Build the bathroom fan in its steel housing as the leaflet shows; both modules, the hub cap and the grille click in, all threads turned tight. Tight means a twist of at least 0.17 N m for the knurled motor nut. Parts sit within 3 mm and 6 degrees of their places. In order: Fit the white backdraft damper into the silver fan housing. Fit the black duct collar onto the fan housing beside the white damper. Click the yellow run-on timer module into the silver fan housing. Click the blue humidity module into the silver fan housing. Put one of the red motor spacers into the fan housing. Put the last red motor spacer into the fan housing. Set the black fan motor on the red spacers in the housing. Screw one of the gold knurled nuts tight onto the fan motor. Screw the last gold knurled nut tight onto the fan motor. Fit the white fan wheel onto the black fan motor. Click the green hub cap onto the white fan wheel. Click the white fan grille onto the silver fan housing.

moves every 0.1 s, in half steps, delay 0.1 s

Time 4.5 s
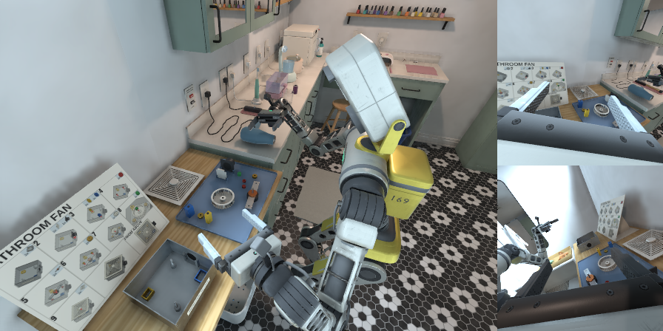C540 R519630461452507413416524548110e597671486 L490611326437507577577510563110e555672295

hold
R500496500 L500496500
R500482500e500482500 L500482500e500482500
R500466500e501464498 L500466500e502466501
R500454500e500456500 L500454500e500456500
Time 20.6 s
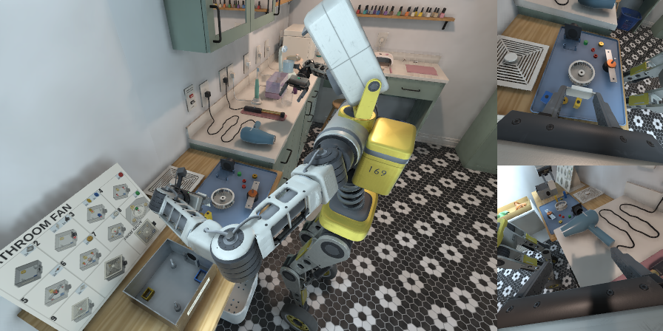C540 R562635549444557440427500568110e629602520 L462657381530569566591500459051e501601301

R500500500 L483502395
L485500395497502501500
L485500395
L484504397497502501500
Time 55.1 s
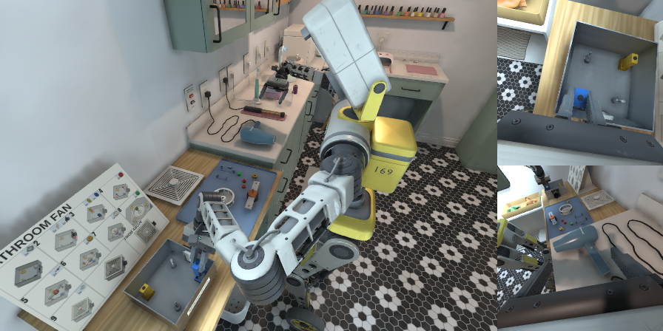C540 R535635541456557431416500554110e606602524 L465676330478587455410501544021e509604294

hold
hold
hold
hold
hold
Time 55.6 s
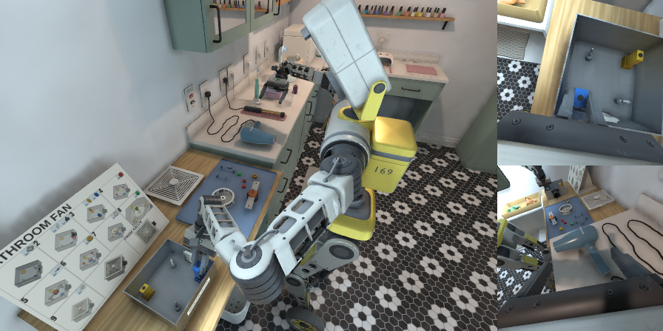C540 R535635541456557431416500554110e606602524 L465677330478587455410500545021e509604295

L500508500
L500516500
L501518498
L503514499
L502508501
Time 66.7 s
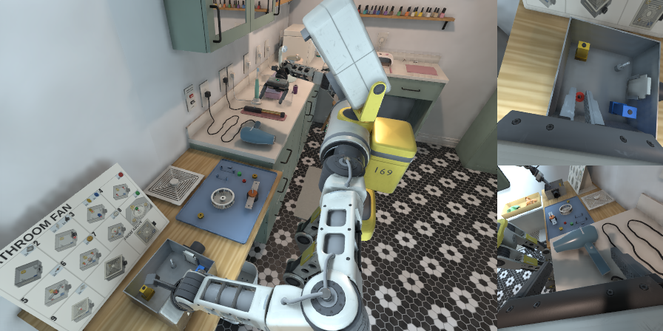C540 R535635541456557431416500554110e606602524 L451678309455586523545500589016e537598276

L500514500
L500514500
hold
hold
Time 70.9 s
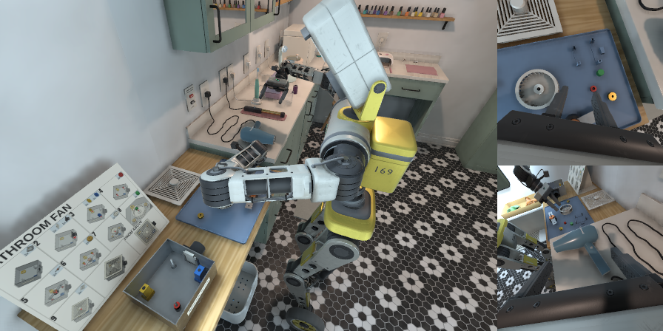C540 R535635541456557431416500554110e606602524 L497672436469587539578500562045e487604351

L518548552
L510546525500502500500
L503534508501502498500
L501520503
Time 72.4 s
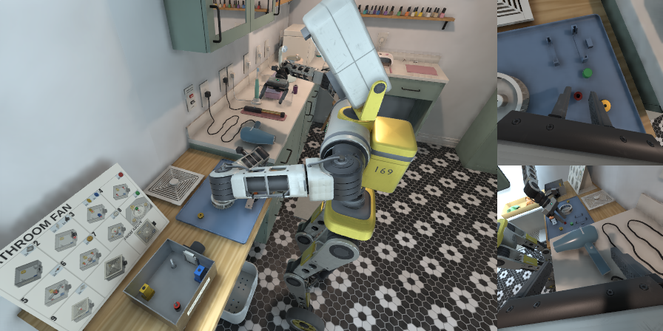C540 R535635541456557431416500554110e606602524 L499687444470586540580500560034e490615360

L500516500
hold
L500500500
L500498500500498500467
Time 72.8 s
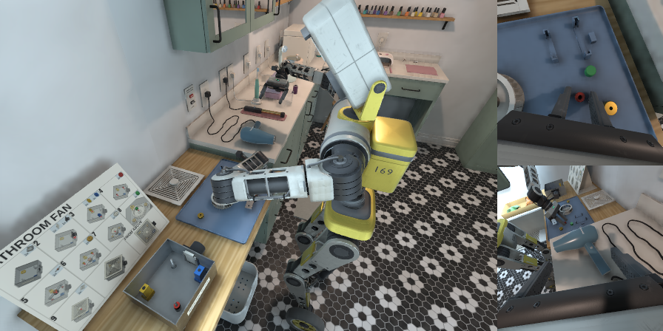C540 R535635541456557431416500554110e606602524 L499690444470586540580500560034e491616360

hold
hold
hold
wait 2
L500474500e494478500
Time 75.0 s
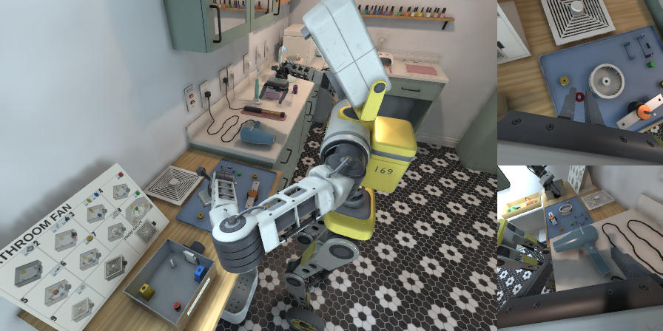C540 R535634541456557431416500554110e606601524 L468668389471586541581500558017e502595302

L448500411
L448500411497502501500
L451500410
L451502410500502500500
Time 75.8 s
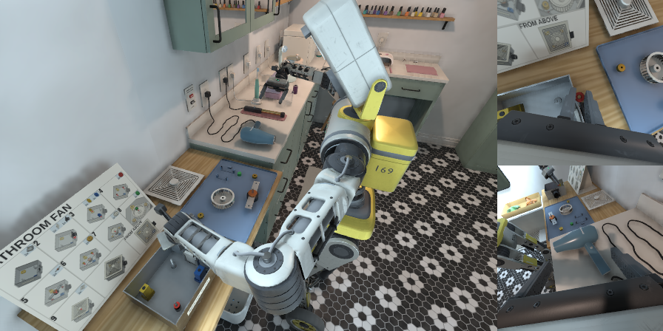C540 R535635541456557431416500554110e606601524 L445669348472587541583500556017e516596288

L481536467
L492530488
L499518497
hold
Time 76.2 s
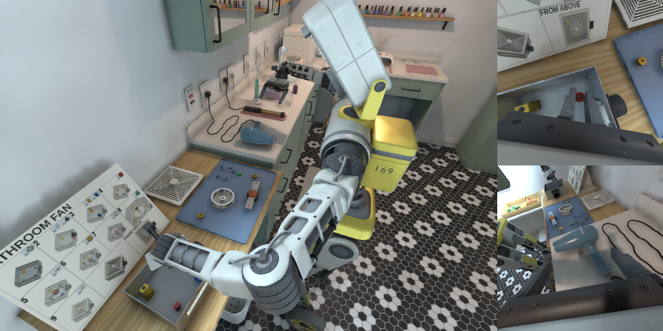C540 R535635541456557431416500554110e606601524 L441676342471586542583501556017e514598289

L500502500
hold
L500500500501502498500
hold
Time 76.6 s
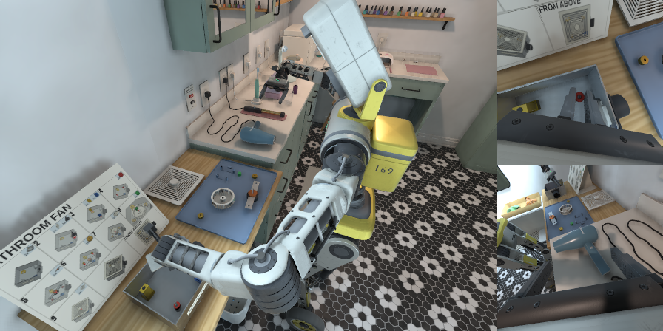C540 R535635541456557431416500554110e606601524 L441676342472586542583501556017e514598289

hold
L500510500
L499518502
L499520502
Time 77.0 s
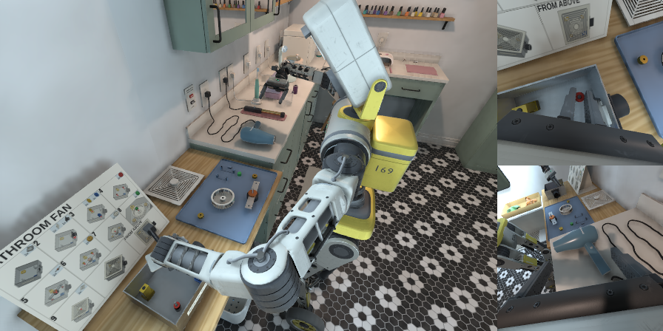C540 R535635541456557431416500554110e606601524 L441678342472586542583500555017e513598290

L500518500
hold
hold
L500500500
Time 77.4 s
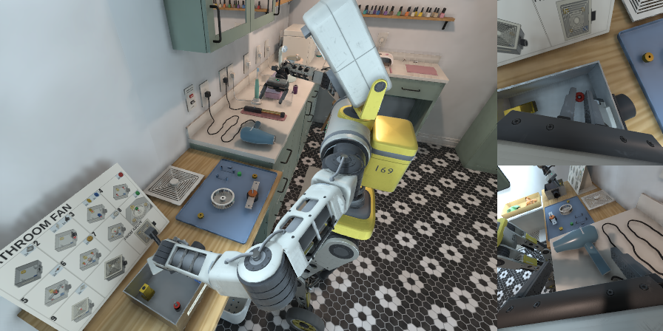C540 R535635541456557431416500554110e606601524 L441681342472586542583500555017e513599290

hold
L500502500
L500514500
L500526500
L500526500
L500520500499500502510e488500508
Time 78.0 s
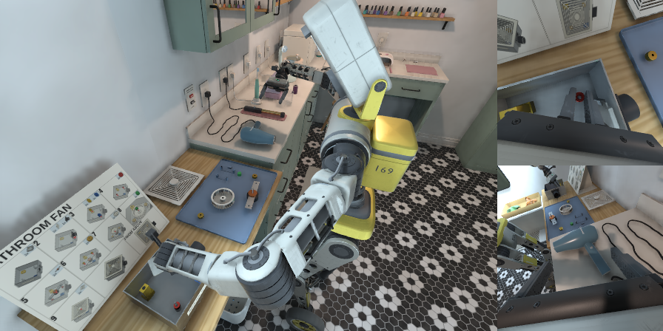C540 R535635541456557431416500554110e606601524 L441685342473586542583500555017e512601292

L500510500499500502509e492498505
hold
hold
hold
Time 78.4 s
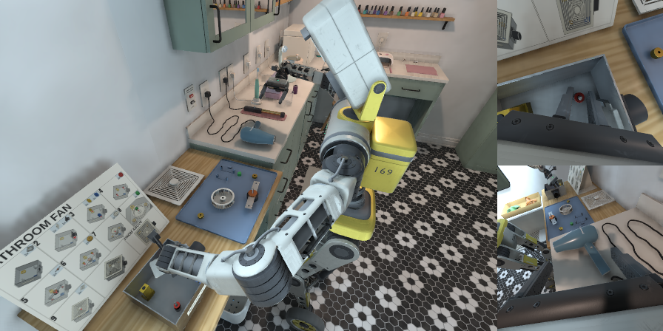C540 R535635541456557431416500554110e606602524 L441686342472586542583501555026e511600292

hold
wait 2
L500472500
L501442503
L510424513498504499500
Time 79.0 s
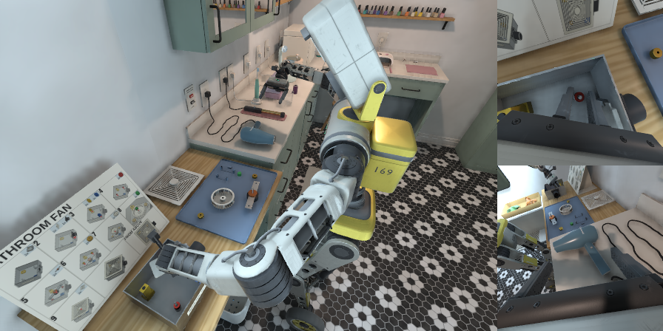C540 R535635541456557431416500554110e606602524 L441682342472586542583501555026e513598290

L524422526497506497500
L543440549493510495500
L559464568491514495500
L567484577491516495500
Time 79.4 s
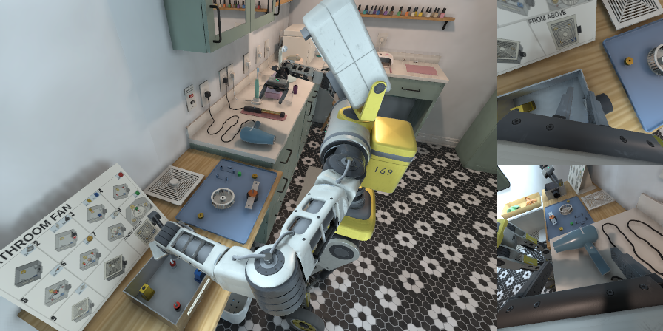C540 R535634541456557431416500554110e606602524 L448668350476588540587501550026e516595288

L570496579491518495509
L572502579491518495500e476486523
L571502581491518495513
L571502581491518496500
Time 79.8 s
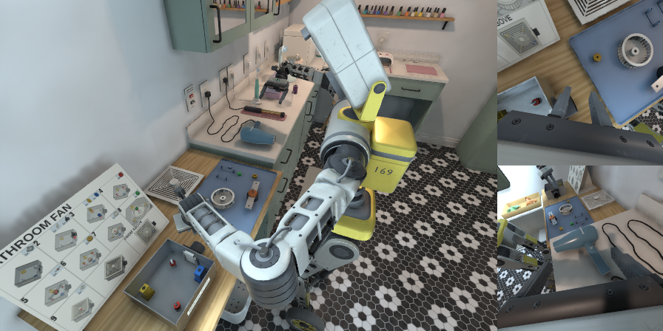C540 R535634541456557431416500554110e606602524 L464667367484592536592501538046e510593292

L572504579491518496513
L570502579491518496500
L570500579491516496512
L572500579491516496500e448484572
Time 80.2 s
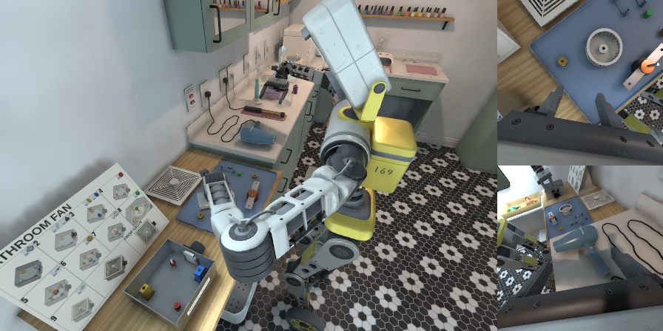C540 R535635541456557431416500554110e606602524 L480667385491595531597501526071e500591304

L570502579491518496508e449482587
L570502579490518498500e453490593
L570502579490518498500e459494600
L568502578490516498500
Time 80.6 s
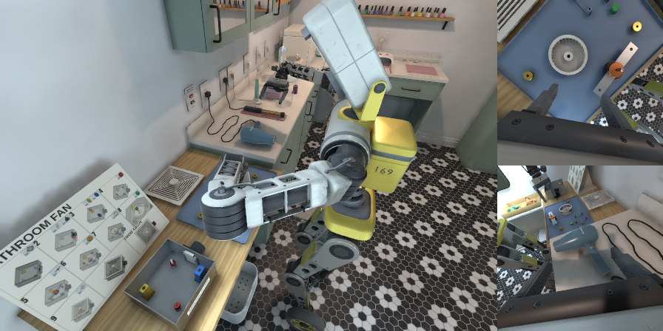C540 R535635541456557431416500554110e606602524 L496667402496597524599501512080e490589325

L564508574490516498500
L552520559492514499500
L536526540496508499500
L518522520
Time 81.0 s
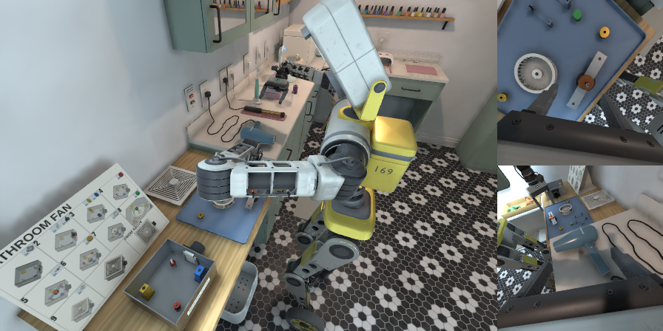C540 R535635541456557431416500554110e606602524 L508670416499599517600501502080e487591344

L504516506500502500500
L500508500
hold
hold
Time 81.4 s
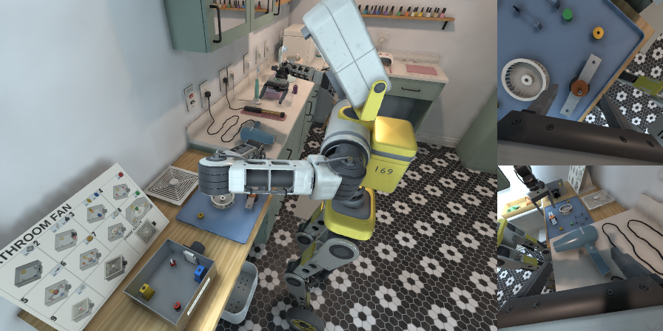C540 R535635541456557431416500554110e606602524 L510673418500599517600500500080e486592346

hold
hold
L500526500500500500488
L501552498501500498500
L501562498e500532511
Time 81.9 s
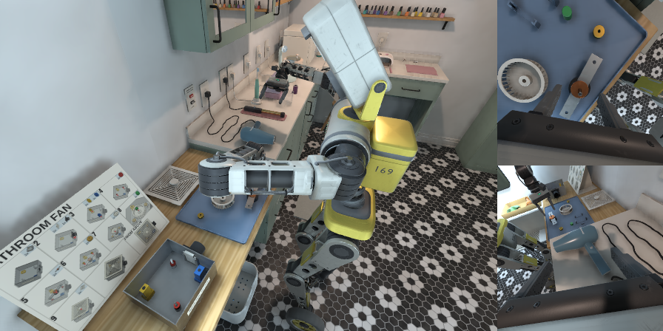C540 R535635541456557431416500554110e606602524 L510679418500599517600500500068e486596346

L500558500
L502546501
L500530500
L501514498
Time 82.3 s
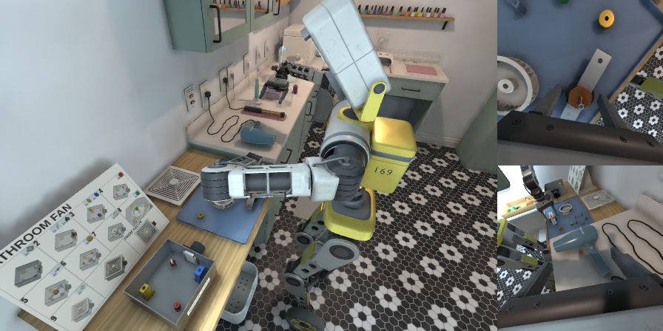C540 R535634541456557431416500554110e606602524 L510689418501598517600499500068e487602349

L500504500
hold
hold
L500500500500500500460
L500500500500500500460
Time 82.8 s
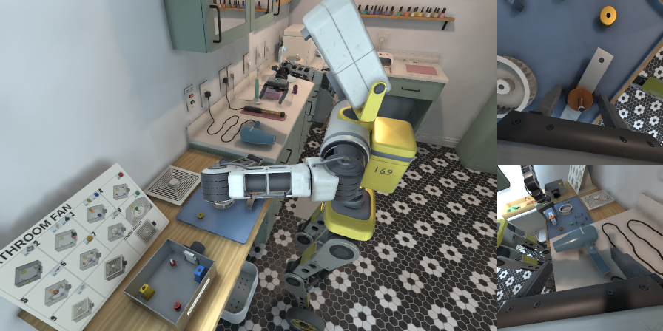C540 R535635541456557431416500554110e606602524 L510690418500598517600500500066e487602349

L500500500500500500460
L500500500500500500490
L500500500500500500490
L500500500500500500490
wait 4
L499470497
L494438493
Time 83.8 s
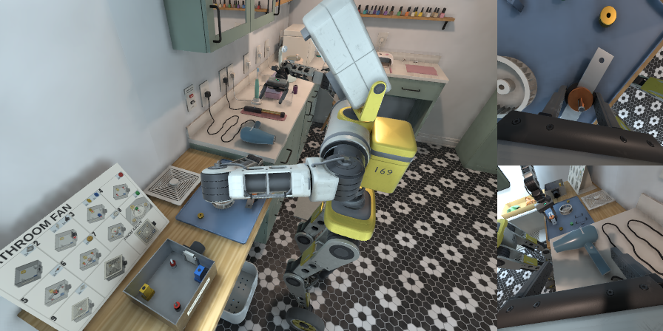C540 R535635541456557431416500554110e606602524 L510690418500598517600500500051e487602349

L485418479502496501500
L473414459500492500500e506442440
L459432439500490500500e513452417
L448454424500486500500e521470401
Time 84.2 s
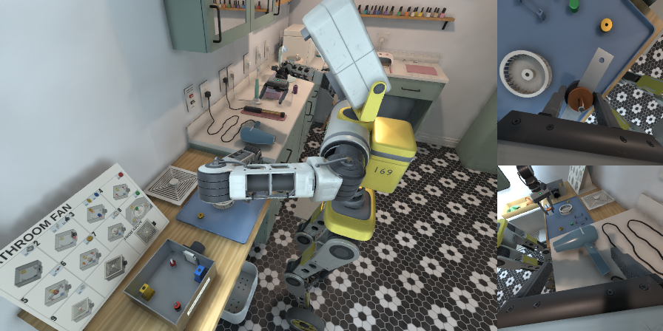C540 R535635541456557431416500554110e606602524 L505672411499598518600500504051e488590335

L443476414500484500500e529482398
L442490411500484500500
L442496411500484500500
L440498412499484502500
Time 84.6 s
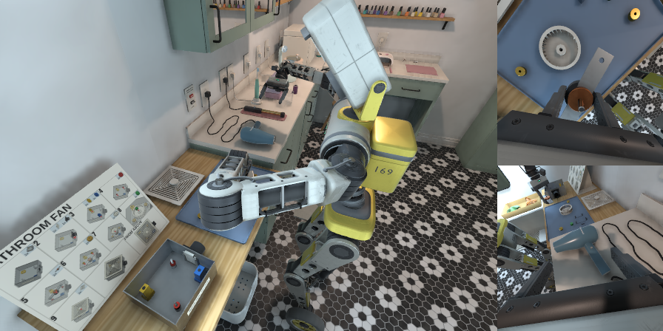C540 R535635541456557431416500554110e606602524 L493668392498598518599499516051e495588312

L440500412497484501500
L442498411498484499500
L442498411500484500500
L440498412500484500500e545504451
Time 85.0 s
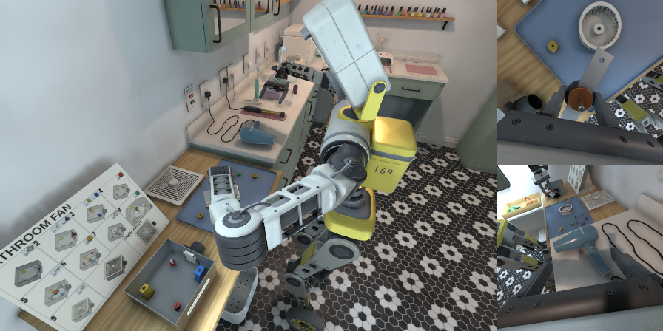C540 R535635541456557431416500554110e606602524 L479668373495598517596500528051e506591297

L440498412500484500500e539502461
L441498413499484502500
L442498411499486502500
L440500410500484500500
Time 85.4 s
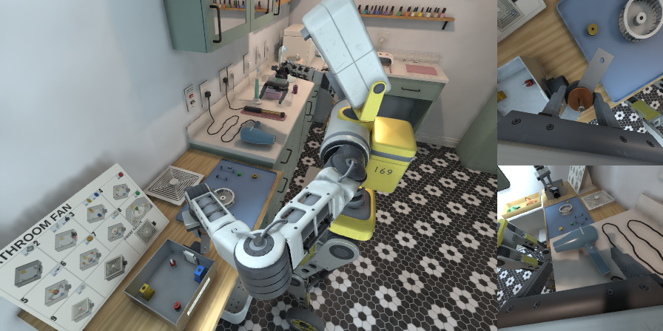C540 R535634541456557431416500554110e606602524 L466668353493598517592500540051e513592290

L440502412498484499500
L443510414498484499500
L446524419499486502500
L452538426499486502500
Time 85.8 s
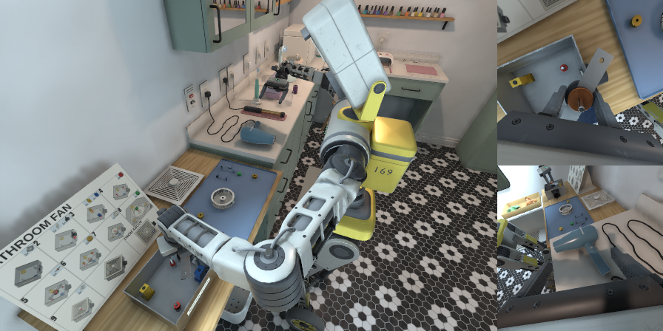C540 R535635541456557431416500554110e606602524 L453670334492598516586499550051e515594288

L468546451
L483548476500496500500e482506514
L495534492e487502510
L500518500e494502504
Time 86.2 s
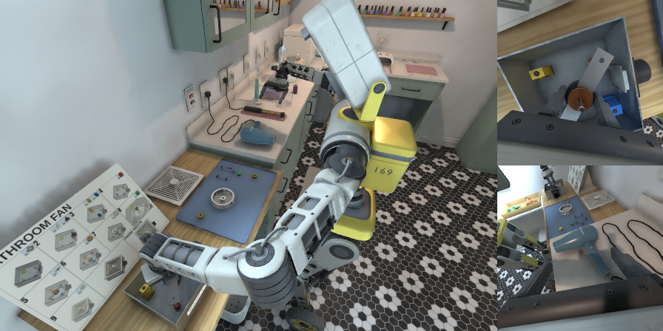C540 R535634541456557431416500554110e606601524 L447680325491598515583499555051e512596291

Le497502501
hold
hold
hold
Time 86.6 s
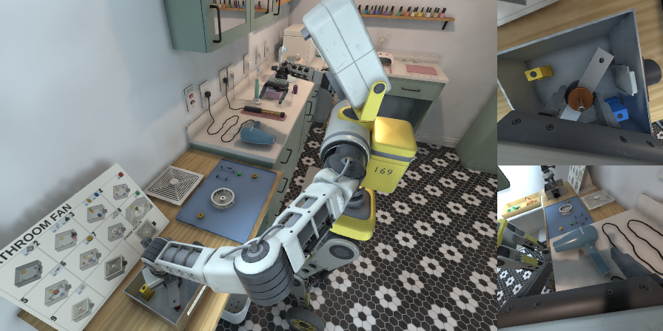C540 R535635541456557431416500554110e606602524 L447682325491598515583499555051e511596291

L500498500
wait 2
L500506500
L500512500499498502500
L500514500
L502512501
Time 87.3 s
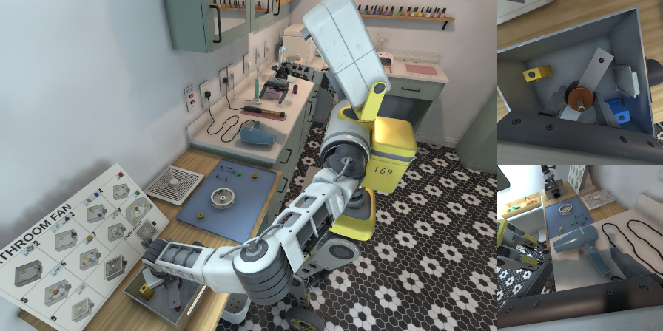C540 R535635541456557431416500554110e606602524 L447684325490598515583500556051e511596292

L500506500
L500500500
hold
hold
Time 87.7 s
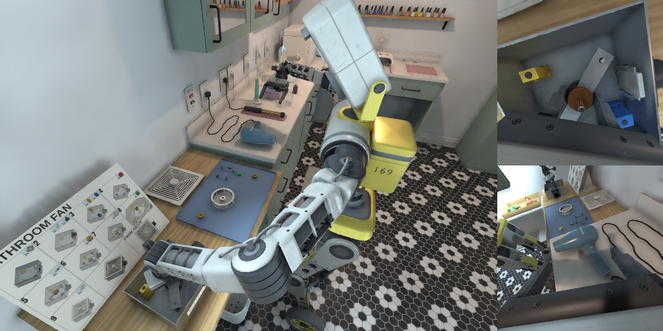C540 R535635541456557431416500554110e606602524 L447686325490598515583500556051e510597292

L500506500
L500512500
L500512500
L500510500498500499510
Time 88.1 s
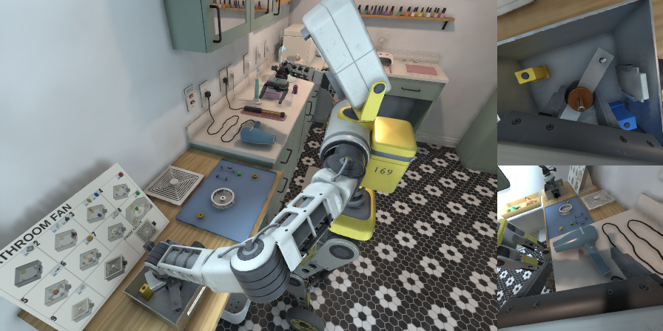C540 R535635541456557431416500554110e606602524 L447688325490598515583500556051e510597293

L500506500498500499509
hold
hold
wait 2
L502472501
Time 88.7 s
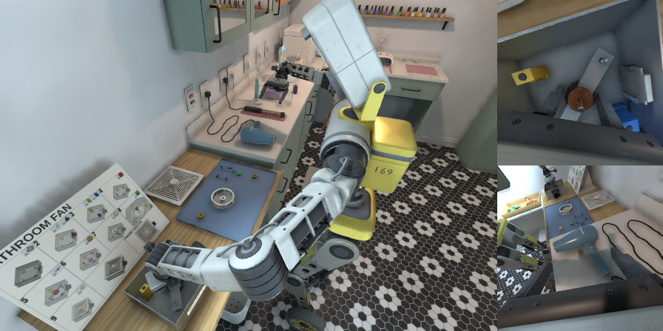C540 R535635541456557431416500554110e606602524 L446689325490599514583500556060e509598294

L502442501
L501426503
L506428511500496500500
L520446542498484499500
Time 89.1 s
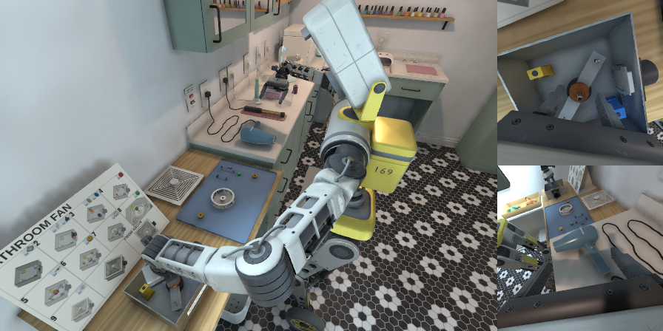C540 R535635541456557431416500554110e606602524 L447676325490599514583501556060e514595289

L536468574499472497500
L544484590499468497500
L547494593497466497500
L550498592497464497500e470486527
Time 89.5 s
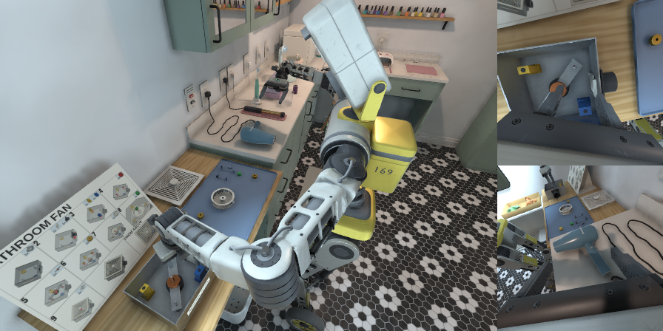C540 R535635541456557431416500554110e606602524 L455670341488599510570501572060e512593291

L549500594500464496500e463486535
L547500593500464496500e457486545
L549502594500464496500
L547500593499464497500
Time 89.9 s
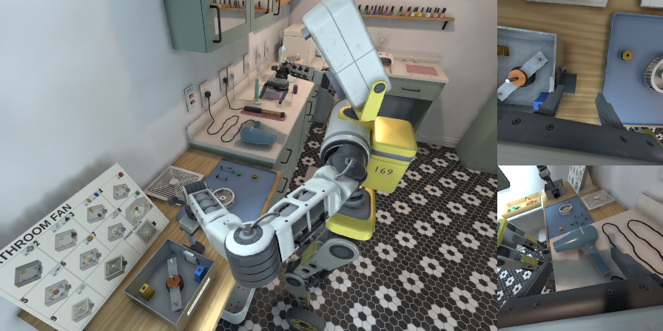C540 R535634541456557431416500554110e606602524 L465670359489599506551500586060e505591298

L549500594500464496497
L549500594500464496500
L549500594500464496500e457492584
L549500594500464496500e461492594
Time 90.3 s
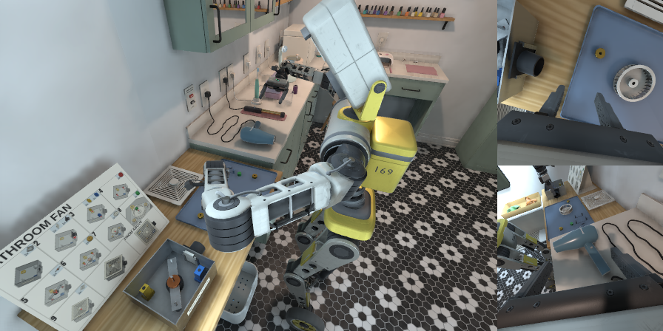C540 R535635541456557431416500554110e606602524 L477670383490600502523500597057e493589318

L547500593500464496500
L549500594501464496500
L549500594501464496496
L549502594501464496500
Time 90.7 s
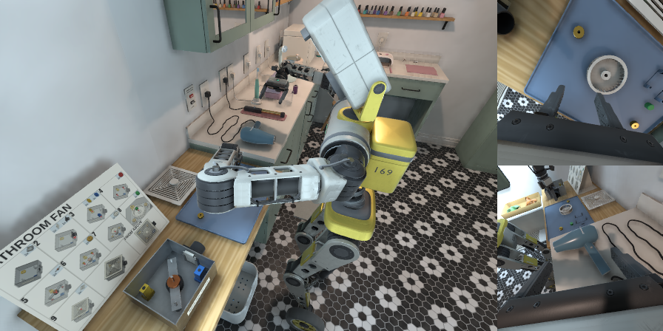C540 R535635541456557431416500554110e606602524 L487670401493600500499500600057e488589334

L549500594501464496500e497504597
L549500594501466496500
L547500593501466496500
L549504594503464497500
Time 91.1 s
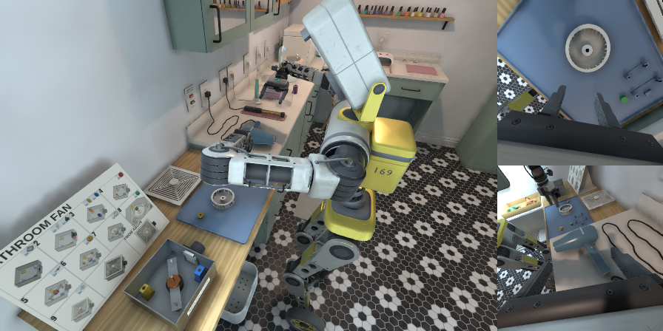C540 R535635541456557431416500554110e606602524 L500670424496600498469501595053e488592361

L547512593503464497500
L545526588503468497500
L540540580503472497500
L528548556503480499500
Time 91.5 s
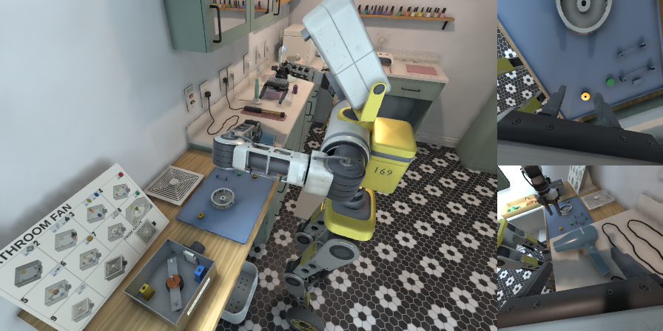C540 R535635541456557431416500554110e606602524 L509673442499600499448500585053e492596376

L514550529502490501500
L505538510502496501500
L501522503
hold
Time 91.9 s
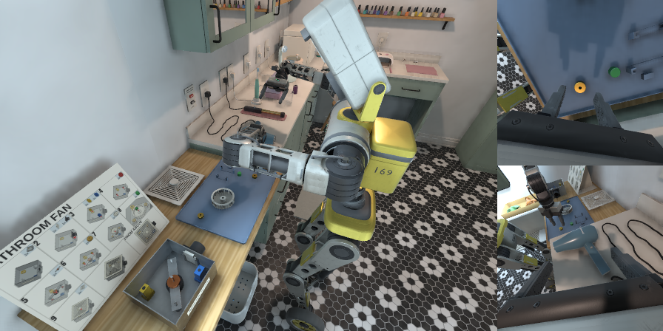C540 R535635541456557431416500554110e606602524 L513683450499600500439500579053e497603385

hold
hold
hold
hold
L499518497498500499487
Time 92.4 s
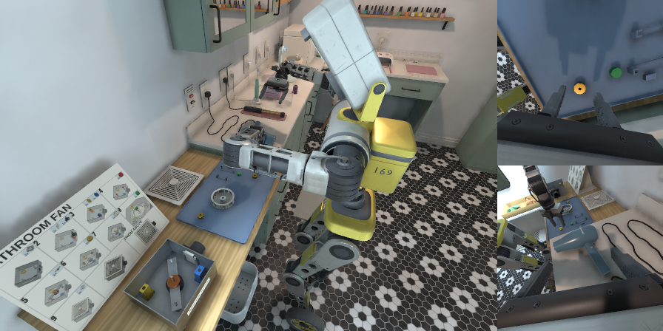C540 R535635541456557431416500554110e606602524 L513684450499600500439499579053e497604384

L499536497499500497500
L501536498
L500524500
L500512500
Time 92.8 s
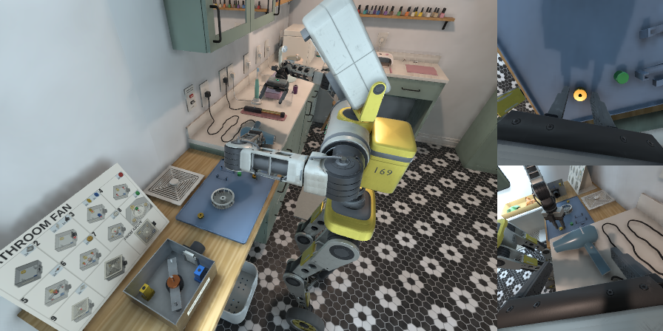C540 R535635541456557431416500554110e606602524 L513691450501600500439501579040e498608385

hold
hold
L500500500500500500460
hold
hold
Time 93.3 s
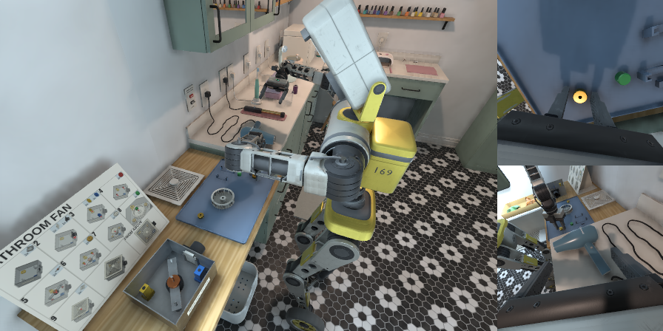C540 R535635541456557431416500554110e606602524 L513691450500600500439500580024e498609385

hold
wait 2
L499470497
L497438492500498500500
L489418474500492500500
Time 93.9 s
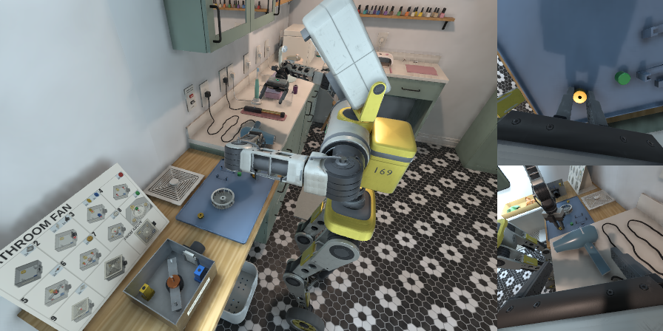C540 R535635541456557431416500554110e606602524 L513687449500600500439500579024e496605383

L480418452500484500500
L469436430500478500500
Re500498500 L463458413498474499500e469460413
L460478403498472499500e475472404
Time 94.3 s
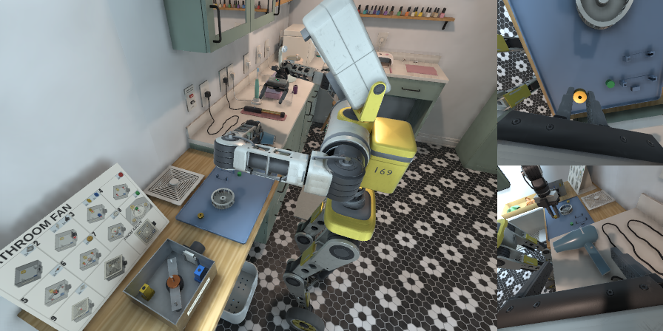C540 R535635541456557431416500554110e606602524 L507671437500600500429500571024e489594368

L459492401500470500500e481482398
L459498401500470500500e490488399
L457500400498470499500e498488400
L457500400498470499500
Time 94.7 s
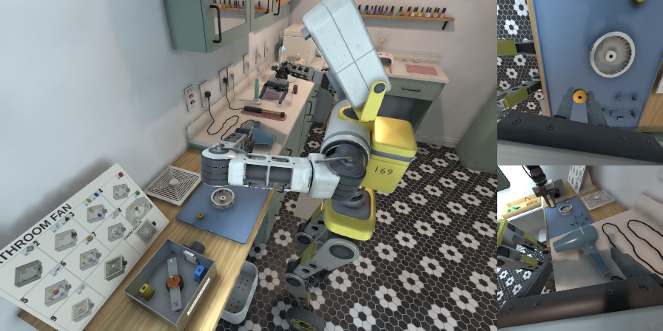C540 R535635541456557431416500554110e606602524 L498669416500600501415500553024e487591345

L459500401498470499500
L459500401498468499500
L459500401500470500500
L457500400500470500500
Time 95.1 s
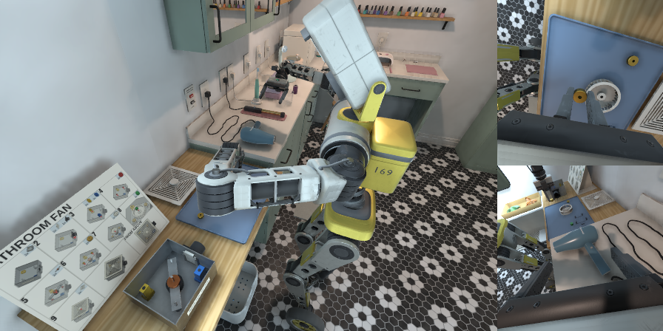C540 R535634541456557431416500554110e606602524 L489669394500600500405500531024e491591322

L457500400498470499500e539496416
L459500401498470499500
L458500402499470502500
L457500400499470502500
